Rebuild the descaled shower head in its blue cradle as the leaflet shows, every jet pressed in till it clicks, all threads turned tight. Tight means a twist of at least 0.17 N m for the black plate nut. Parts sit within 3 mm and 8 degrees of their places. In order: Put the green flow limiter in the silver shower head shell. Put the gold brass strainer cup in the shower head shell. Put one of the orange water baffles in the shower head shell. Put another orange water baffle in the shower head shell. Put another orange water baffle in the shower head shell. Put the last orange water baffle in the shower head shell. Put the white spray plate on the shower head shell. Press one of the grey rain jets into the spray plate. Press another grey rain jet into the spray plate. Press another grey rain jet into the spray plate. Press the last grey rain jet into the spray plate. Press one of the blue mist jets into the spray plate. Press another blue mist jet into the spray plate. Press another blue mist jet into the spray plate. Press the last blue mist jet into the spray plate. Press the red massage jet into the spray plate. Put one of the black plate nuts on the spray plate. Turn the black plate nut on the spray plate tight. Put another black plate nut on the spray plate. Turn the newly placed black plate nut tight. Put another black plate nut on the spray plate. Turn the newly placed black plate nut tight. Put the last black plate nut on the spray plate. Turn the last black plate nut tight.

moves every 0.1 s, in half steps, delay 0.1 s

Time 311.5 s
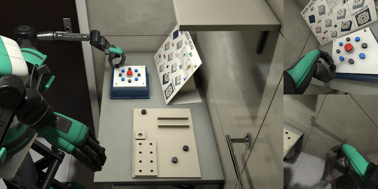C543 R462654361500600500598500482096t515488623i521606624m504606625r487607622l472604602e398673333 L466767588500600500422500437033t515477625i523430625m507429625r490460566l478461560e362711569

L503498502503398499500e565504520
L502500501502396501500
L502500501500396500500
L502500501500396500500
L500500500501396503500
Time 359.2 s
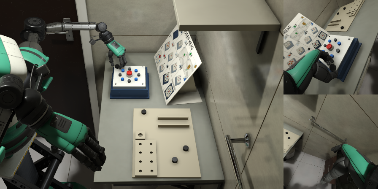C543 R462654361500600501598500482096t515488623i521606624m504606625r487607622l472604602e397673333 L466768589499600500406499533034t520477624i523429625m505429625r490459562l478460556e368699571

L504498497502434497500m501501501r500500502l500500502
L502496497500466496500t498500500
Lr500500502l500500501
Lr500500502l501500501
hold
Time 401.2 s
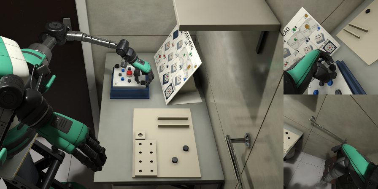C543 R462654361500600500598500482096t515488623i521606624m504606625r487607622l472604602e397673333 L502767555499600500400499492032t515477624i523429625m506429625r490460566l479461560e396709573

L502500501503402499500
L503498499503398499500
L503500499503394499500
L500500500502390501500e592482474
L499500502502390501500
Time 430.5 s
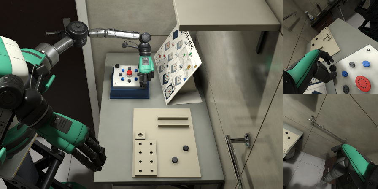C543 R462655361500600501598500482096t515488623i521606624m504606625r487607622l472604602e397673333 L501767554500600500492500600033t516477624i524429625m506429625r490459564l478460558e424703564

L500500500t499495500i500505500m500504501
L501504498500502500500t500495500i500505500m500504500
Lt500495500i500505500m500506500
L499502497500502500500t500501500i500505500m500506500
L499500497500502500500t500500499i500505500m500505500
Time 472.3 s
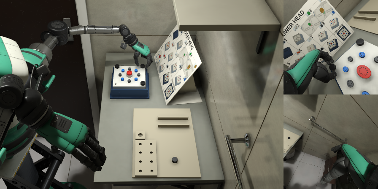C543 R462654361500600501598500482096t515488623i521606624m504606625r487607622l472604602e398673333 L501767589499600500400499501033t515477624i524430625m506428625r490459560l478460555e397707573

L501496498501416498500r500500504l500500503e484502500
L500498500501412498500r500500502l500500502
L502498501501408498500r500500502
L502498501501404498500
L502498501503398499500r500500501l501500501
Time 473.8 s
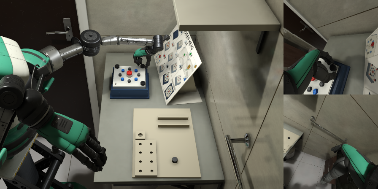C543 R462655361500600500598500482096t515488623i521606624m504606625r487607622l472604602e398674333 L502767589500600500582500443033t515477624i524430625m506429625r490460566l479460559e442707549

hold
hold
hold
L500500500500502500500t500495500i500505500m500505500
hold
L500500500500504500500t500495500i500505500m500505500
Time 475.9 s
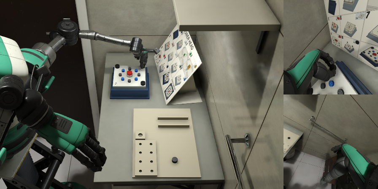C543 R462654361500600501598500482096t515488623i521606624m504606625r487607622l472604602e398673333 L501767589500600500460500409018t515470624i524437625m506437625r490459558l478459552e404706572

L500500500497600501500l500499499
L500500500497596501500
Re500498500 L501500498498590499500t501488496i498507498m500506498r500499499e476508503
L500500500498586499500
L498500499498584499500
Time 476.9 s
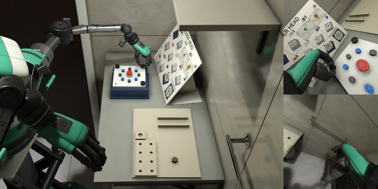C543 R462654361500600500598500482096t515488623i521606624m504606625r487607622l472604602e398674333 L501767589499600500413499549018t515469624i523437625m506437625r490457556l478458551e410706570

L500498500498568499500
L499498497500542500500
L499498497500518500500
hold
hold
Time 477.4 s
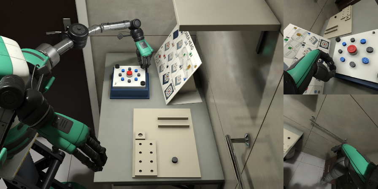C543 R462654361500600500598500482096t515488623i521606624m504606625r487607622l472604602e398674333 L501767589500600500441500581018t515470624i523438625m506437625r490457556l478458551e424706564

Lt500488497i500505499m500504499
L500500500500494500500t500494499i500502500m500502500
L500498500500476500500t500501500i499500500m500500499
L499498502502454501500i499499500m500499500
L497498501502428501500t501501500i500498500m500498500
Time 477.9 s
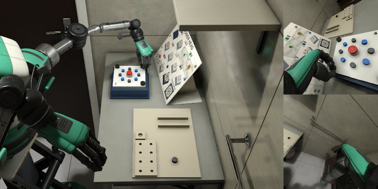C543 R462655361500600501598500482096t515488623i521606624m504606625r487607622l472604602e398674333 L501767589499600499432500574020t514472624i523437625m506437625r490457556l478458551e417706567

L497498501503410499500t501502500i500497500m500498500
L500498500502408497500t500504500i500496500m500496500
L502498501502412497500i500495500m500495500r500500503l501502502
L501498498501416498500r500501504l500501503e456506505
L501498498501416498500r500502507l501502506
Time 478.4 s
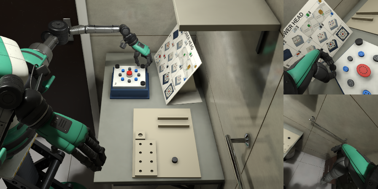C543 R462654361500600501598500482096t515488623i521606624m504606625r487607622l472604602e398674333 L501767589499600500400499505030t515476624i523431625m506431625r490458557l478459552e396707573

L503498499501416498500t500501500r500501504
L502498501501412498500r500500504l500500503
L502500501501406498500r500500502l500500502
L501500503502400501500r500500502l500500502
L502500501502394501500r500500502
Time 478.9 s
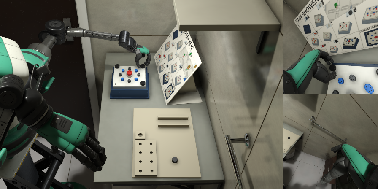C543 R462654361500600500598500482096t515488623i521606624m504606625r487607622l472604602e398674334 L501766589501600499427500431032t515476624i523430625m506429625r490459564l478461558e400706573

L501500503502390501500r500501502
L499500502502390501500e595490473
L500500500502390501500
L500494500502390501500
L497500498501394503500
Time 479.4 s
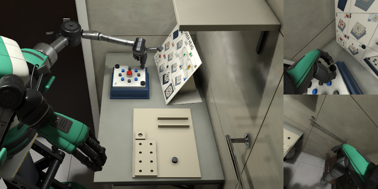C543 R462654361500600500598500482096t515488623i521606624m504606625r487607622l472604602e398673333 L502766589502600500518500402032t515477624i523430625m506429625r490460566l478461559e423705564

L498500499501404503500
L498500499501412503500
L498500499499428502500
L499498497500444500500
L498498499500464500500
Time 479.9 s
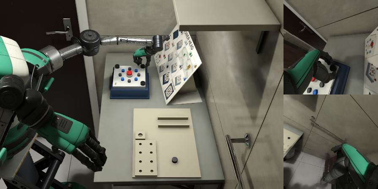C543 R462654361500600500598500482096t515488623i521606624m504606625r487607622l472604602e398674333 L502767589500600500582500443032t515477624i523430625m506429625r490460566l478461559e444708546

L498498499500484500500
hold
hold
L499500502
hold
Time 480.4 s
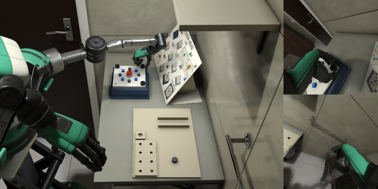C543 R462654361500600500598500482096t515488623i521606624m504606625r487607622l472604602e398673333 L501766589500600500588500453032t515477624i523430625m506429625r490460566l478461559e447709542

hold
L500500500
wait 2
Lm500501500
L500500500t500496500i500505500m500505500
L502502501500502500500
Li500505500m500505500
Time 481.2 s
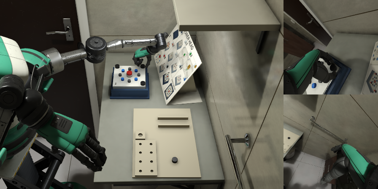C543 R462654361500600501598500482096t515488623i521606624m504606625r487607622l472604602e398674333 L502767589500600500588500453025t515474624i523434625m506433625r490460566l478461559e447710542

L500500500500502500500t500497500i500505500m500505500
L500500500500502500500t500497500i500505500m500505500
L500500500500504500500i500501500m500501500
L500500500t500499500i500502499m500502499
L500500500500506500500t501493498i500504498m500504498r500500498l500500499
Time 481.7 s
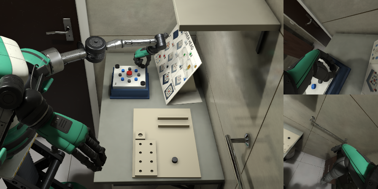C543 R462654361500600501598500482096t515488623i521606624m504606625r487607622l472604602e398674333 L502767589500600500587500450020t515472624i524437626m506437626r490460566l478461559e446710543

L500500500500524500500t501488497i499507498m500506497r500500497l501500497e467482543
L500498500500546500500t501487496i499507498m500507497
L497500501500570500500i499508498r500500497l501499497
L499498502498588499500m500506498r500500497
L497498501497598501500i499506498r500500497l500500498
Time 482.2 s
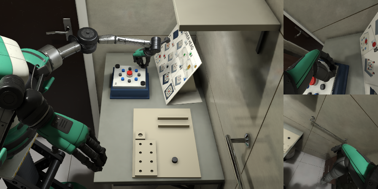C543 R462654361500600501598500482096t515488623i521606624m504606625r487607622l472604602e398674333 L502767589500600500553500415017t516471624i524439625m506438625r490460562l479460555e431705559

L498500499499604502500t500487496r500500497l500500498
L500500500500606500500
L500498500498608499500r500499497l500499498
L500498500497608501500
L500500500497608501500
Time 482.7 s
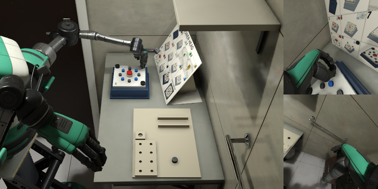C543 R462654361500600501598500482096t515488623i521606624m504606625r487607622l472604602e398674333 L502767589500600500460500408017t516470623i524438625m506438625r491459558l479459552e407706571

L498500499498606499500t499488497i498507498r499499499l500499499e429508513
L498498499498602499500
L500498500498594499500
Re500498500 L499500502498588499500i499508498m500507497r500499499l500500499e486508501
L499500502498584499500
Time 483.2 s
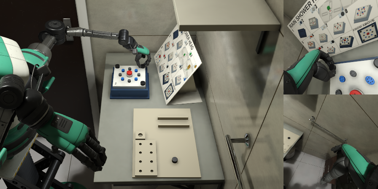C543 R462654361500600500598500482096t515488623i521606624m504606625r487607622l472604602e398674334 L501767589499600500404499474017t516470624i523438625m506437625r490458557l478458551e395707573

L499500502498582499500
L499500502498582499500
L500500500497586501500
L499500502499594502500
L500498500498594499500
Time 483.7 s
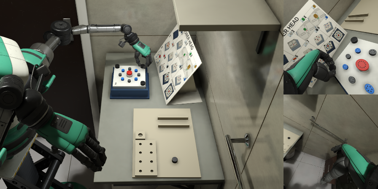C543 R462654361500600501598500482096t515488623i521606624m504606625r487607622l472604602e398674333 L501767589499600500413499550017t515470624i524439625m506437625r490458556l478458551e408706571

L500498500498578499500
L501498498498554499500
L501498498500528500500
hold
hold
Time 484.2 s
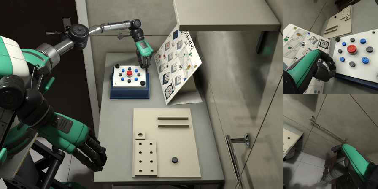C543 R462654361500600500598500482096t515488623i521606624m504606625r487607622l472604602e398674333 L501767589499600500442500581017t515470624i524439625m506438625r490458556l478458551e425707563

hold
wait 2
L498496499
hold
hold
Lt500489497i499505498m500505498r500499500
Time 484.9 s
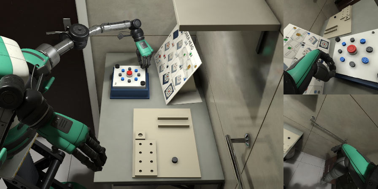C543 R462654361500600500598500482096t515488623i521606624m504606625r487607622l472604602e398674333 L501767589499600500441500581017t515470624i524439625m506438625r490458556l478458551e424706563

L500496500500494500500t500496499i500502499m500502499
L499496502500476500500t500501500i500499500m500499500r500501500
L499494502501454498500t500501500i500499500m500499500r500501500
L499496502501428498500t500501500i500499500m500498500
L498498499501412498500t500502500i500498500m500498500
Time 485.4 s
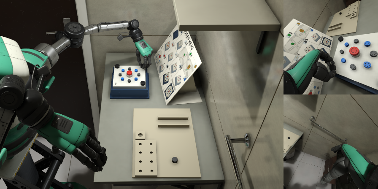C543 R462655361500600501598500482096t515488623i521606624m504606625r487607622l472604602e398674333 L501767589499600500424499565021t515472624i524437625m506435625r490458556l478458551e411706570

L498500499501408498500t500504500i499495500m500496500
L500498500501412498500t500504500i499492500m500495500r500502503l500501501
L503498499501416498500i499494500r500501506l501502505e459506504
L504500497501416498500i500498500r500501505
L503500499501416498500r500500503l500501503
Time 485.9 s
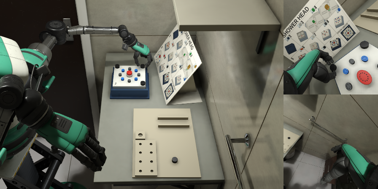C543 R462655361500600501598500482096t515488623i521606624m504606625r487607622l472604602e398674334 L501766589500600500401500490032t515476624i523429626m506430625r490460560l478460554e395707573

L500500500500412500500r500500502l501501503
L500498500500406500500r500500502
L502498501503400499500r500500502l501501502
L502500501502394501500r500500502l500500502
L502500501502392501500r500500502
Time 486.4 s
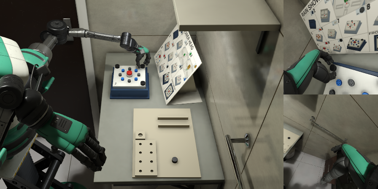C543 R462654361500600500598500482096t515488623i521606624m504606625r487607622l472604602e398674334 L502766589501600499442500419032t515476624i524429626m506429625r490460564l479462558e404706572

L500500500502390501500e596490471
L499502502502390501500
L499496502502390501500
L497502498501394503500
L499500497501402503500e594502433
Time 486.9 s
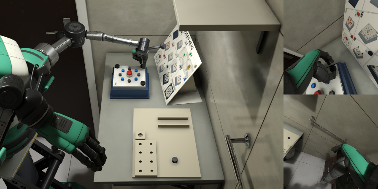C543 R462655361500600500598500482096t515488623i521606624m504606625r487607622l472604602e398673333 L502766590502600500536500407032t515476624i524429626m506429625r490460566l479461559e428705561

L499500497501412503500
L501494498499428502500
L499498497499444502500
L498500499500464500500
L498500499500484500500
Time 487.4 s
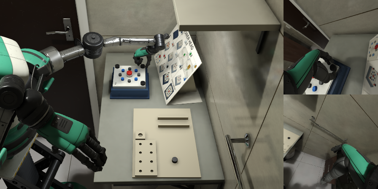C543 R462654361500600500598500482096t515488623i521606624m504606625r487607622l472604602e398674333 L502767589500600500587500450032t515476624i524429626m506429625r490460566l479461559e447709542

hold
hold
hold
hold
L499502502t500498500i500503500m500503500
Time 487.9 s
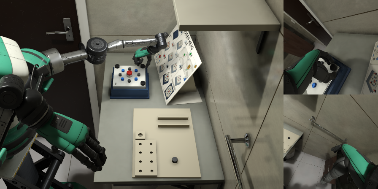C543 R462654361500600500598500482096t515488623i521606624m504606625r487607622l472604602e398674333 L502767589500600500588500453032t515476624i524429626m506429625r490460566l479461559e448710540

L499502502500502500500t500496500i500505500m500505500
L499502502i500505500m500505500
L499500502500502500500t500497501i500506500m500505500
L499500502500504500500t500497501i500506500m500505500
Lt500496500i500506500m500505500
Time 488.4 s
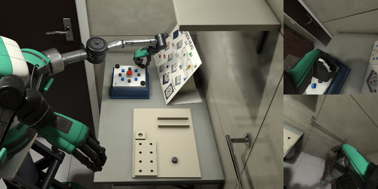C543 R462654361500600501598500482096t515488623i521606624m504606625r487607622l472604602e398674333 L502767590500600500587500451021t515472625i524437626m506436625r490460566l479461559e447710542

Lt500498499i500502499m500501499
L500500500500506500500t501493498i499503499m500502499r500500499
L500500500500524500500t501487497i499505498m500505498r500500497l500499498
L500498500500546500500t501485496i499508498m500507498l501500497
L499498502500570500500m500507497r500500497l501500497
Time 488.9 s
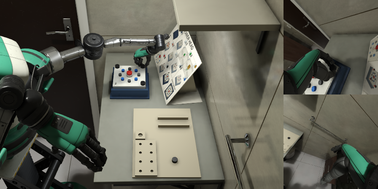C543 R462655361500600501598500482096t515488623i521606624m504606625r487607622l472604602e398674333 L502767589500600500577500437018t515470624i524438626m506437626r490460563l479461557e440707551

L499500502498588499500t501486496i499508498m500508497r500500497l501499498
L500500500498600499500l500500498
L501500498498604499500r500500497l500500498
L501500498499606502500
L500500500499608502500r500499497l500499498
